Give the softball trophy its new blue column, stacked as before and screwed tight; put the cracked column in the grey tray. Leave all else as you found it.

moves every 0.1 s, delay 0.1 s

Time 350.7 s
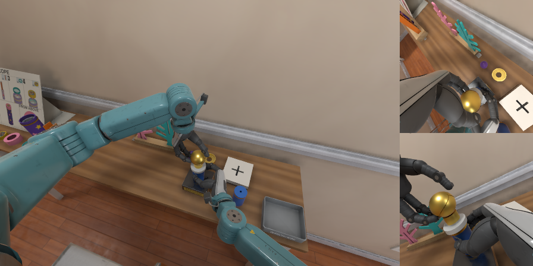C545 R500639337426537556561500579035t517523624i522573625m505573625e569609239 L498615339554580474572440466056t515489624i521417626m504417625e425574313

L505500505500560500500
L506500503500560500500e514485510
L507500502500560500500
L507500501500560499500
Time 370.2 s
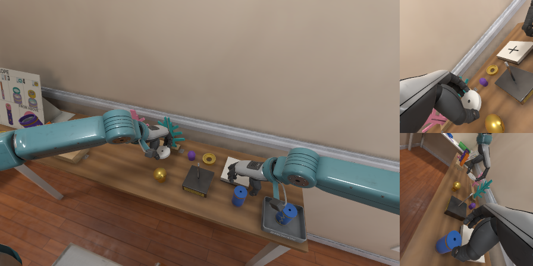C545 R535632320500600500427500568057t515511624i521583625m504583625e609563263 L467621348500600500453500412043t516482624i522424625m504423625e390565295

R499531500t500509500i500491500m500490500
R500519499t500504500i500495500m500489500
R501507499i500495500m500496500
R500501500t500499500i500496500m500496500
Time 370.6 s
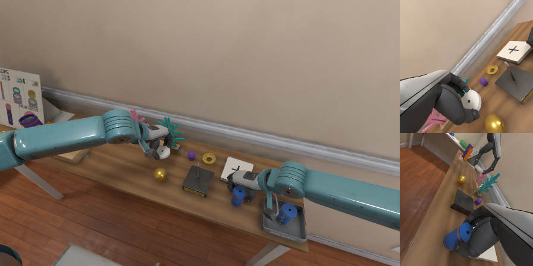C545 R535644319500600500427500568039t515520624i521574625m504574625e606569262 L467621348500600500453500412043t516482624i522424625m504423625e390565295

Rt501512498i499493499m500497499
Rt502527493i499485496m500492498
Rt504538486i499478493m500489496
Rt503536487
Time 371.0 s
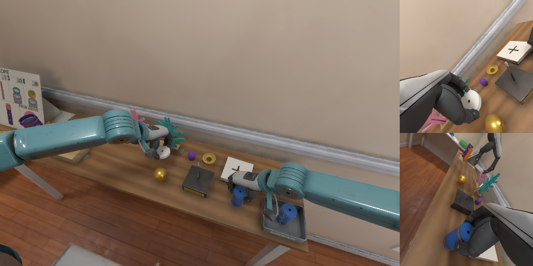C545 R535644319500600500427500568035t515521624i521571625m504571625e606569262 L467621348500600500453500412043t516482624i522424625m504423625e390565295

Rt504537487i499475492m501486496
hold
Rt504536486m501487496
hold
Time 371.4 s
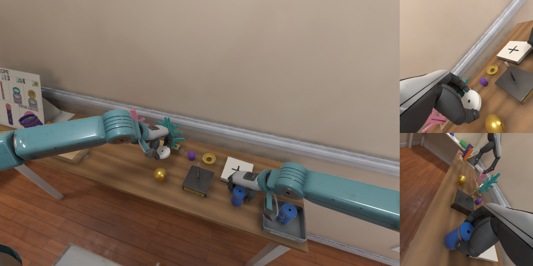C545 R535644319500600500427500568034t515522624i521571625m504570625e606569262 L467621348500600500453500412043t516482624i522424625m504423625e390565295

R499494501
R498483501
R492471505500501500500
R481462511500504500500e493484514
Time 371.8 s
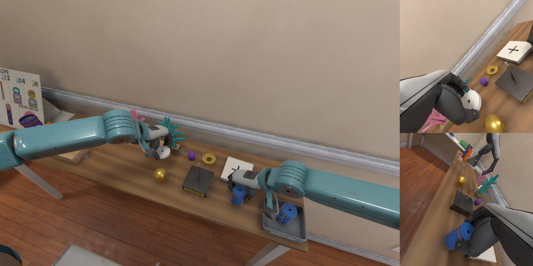C545 R534639319500600500427500568033t515523624i521571625m504570625e607567263 L467621348500600500453500412043t516482624i522424625m504423625e390565295

R472458515500506500500t504535487i499476492e486483520
R468456517500507500500
R467458517500507500500
R466458518500507500500
